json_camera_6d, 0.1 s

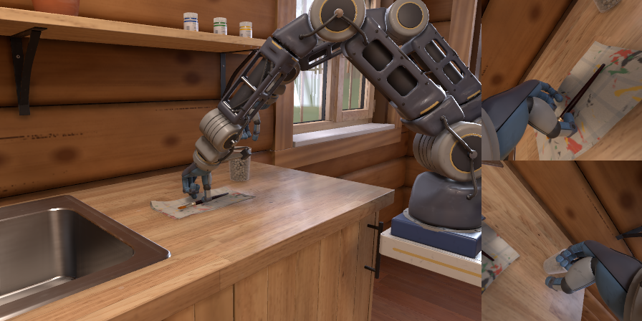R 23 -69 1030, 0 98 20, -67 -15 73, 32, tips 12 17 104, 18 62 105, 4 62 106, -10 62 102. L -104 101 920, 0 98 20, 67 14 -73, 16, tips 14 -19 90, 14 -59 91, 5 -37 60, -9 -34 54. Camera 292, 0 -98 -20
{"right": {"position": [0.023, -0.069, 1.030], "rotation": [-0.741, 0.130, -0.658, -0.671, -0.149, 0.726], "gripper": 0.032, "thumb": [0.012, 0.017, 0.104], "index": [0.018, 0.062, 0.105], "middle": [0.004, 0.062, 0.106], "ring": [-0.010, 0.062, 0.102]}, "left": {"position": [-0.104, 0.101, 0.920], "rotation": [0.740, -0.132, 0.660, 0.673, 0.143, -0.726], "gripper": 0.016, "thumb": [0.014, -0.019, 0.090], "index": [0.014, -0.059, 0.091], "middle": [0.005, -0.037, 0.060], "ring": [-0.009, -0.034, 0.054]}}

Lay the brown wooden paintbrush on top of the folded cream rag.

{"right": {"position": [0.022, -0.069, 1.030], "rotation": [-0.741, 0.131, -0.658, -0.671, -0.149, 0.726], "gripper": 0.033, "thumb": [0.012, 0.017, 0.105], "index": [0.018, 0.062, 0.106], "middle": [0.004, 0.062, 0.106], "ring": [-0.010, 0.062, 0.102]}, "left": {"position": [-0.103, 0.077, 0.913], "rotation": [0.740, -0.132, 0.660, 0.673, 0.143, -0.726], "gripper": 0.016, "thumb": [0.014, -0.019, 0.090], "index": [0.014, -0.059, 0.091], "middle": [0.005, -0.036, 0.062], "ring": [-0.009, -0.033, 0.055]}}
